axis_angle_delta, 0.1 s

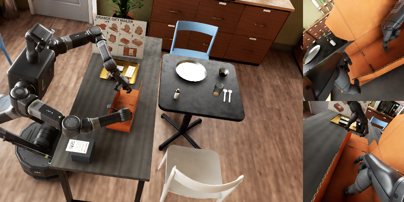R 586 -56 16, -27 5 -96, 22 98 -1, 60, tips 15 -4 124, 15 98 125, 6 43 74, -10 40 66, -21 39 60. L 567 145 47, -1 -14 -99, -100 5 1, 33, tips 16 -14 110, 16 -79 110, 6 -44 74, -10 -40 66, -22 -39 59. Base. Camera 738 -1106 1385, 2 67 -74, 99 11 13

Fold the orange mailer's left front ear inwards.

right position: -0.3 0.1 -1.7; rotation: 0.22 0.97 -0.09 5.4; gripper: 4.5; thumb: 0.2 1.0 0.1; index: -0.1 -0.3 0.1; middle: 0.0 0.0 -0.1; little: -0.1 0.0 -0.1
left position: 3.2 -0.6 -0.3; rotation: -0.26 -0.96 0.10 0.3; gripper: 3.1; thumb: -0.1 -0.1 0.1; index: 0.0 0.2 0.0; middle: 0.0 -0.1 -0.1; ring: 0.0 0.0 0.0; little: 0.0 0.0 0.0
base: 0.0 0.0 0.0
